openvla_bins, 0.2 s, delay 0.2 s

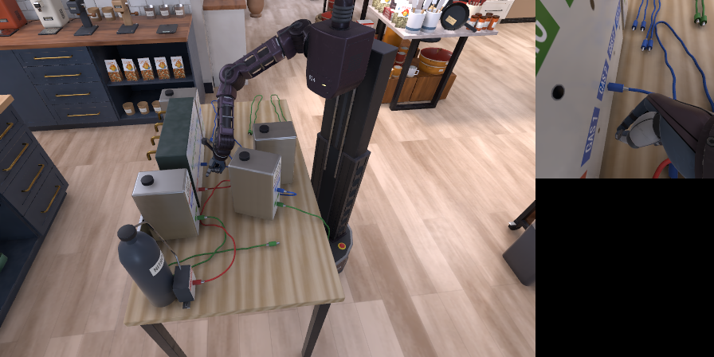R -262 -19 1276, -54 82 17, 12 -13 98, 0, tips 12 35 104, 14 43 105, 5 37 62, -9 34 55, -18 33 50. Base. Camera 1830, 0 -70 -71

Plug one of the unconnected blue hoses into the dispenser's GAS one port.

129 126 127 129 121 124 0 127 118 130 127 139 131 128 128 129 128 128 128 128 128 128 128 128 128
